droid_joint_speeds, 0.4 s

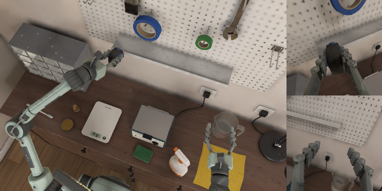R joints 29 135 -13 108 -13 15 -33, 550 -408 439, 97 21 -9, 21 -98 -1, 78. L joints 143 27 -96 68 -84 68 32, 672 97 526, 87 -23 -44, -25 -97 0, 31. Torso joints 281. Camera 142 -235 1442, 39 15 -91, 36 -93 0

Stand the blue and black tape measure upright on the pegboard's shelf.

[0.00, 0.00, 0.00, 0.00, 0.00, 0.00, 0.00, 0.33, -0.06, -0.11, 0.01, -0.24, 0.00, -0.02, -0.13, 0.86, 0.000]
